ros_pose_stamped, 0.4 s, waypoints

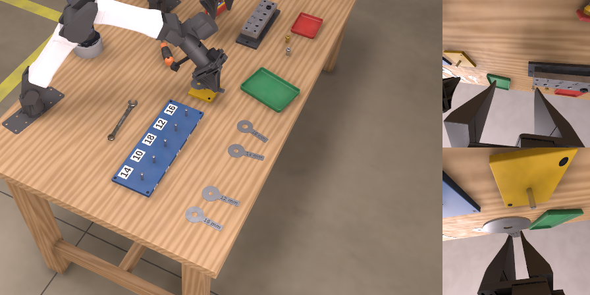R 481 61 68, 70 17 -69, -25 97 -2, 17. L 322 315 119, 58 -12 -81, 11 99 -6, 75. Camera 1084 -881 1238, -31 52 -80, 82 57 5
right_pose: {position: {x: 0.4810, y: 0.0612, z: 0.0685}, orientation: {x: -0.117, y: 0.912, z: 0.042, w: 0.392}}
right_gripper: {position: 0.0168}
left_pose: {position: {x: 0.3218, y: 0.3148, z: 0.1189}, orientation: {x: 0.045, y: 0.949, z: -0.047, w: 0.309}}
left_gripper: {position: 0.0750}

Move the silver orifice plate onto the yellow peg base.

right_pose: {position: {x: 0.4793, y: 0.0748, z: 0.0667}, orientation: {x: -0.116, y: 0.913, z: 0.041, w: 0.390}}
right_gripper: {position: 0.0068}
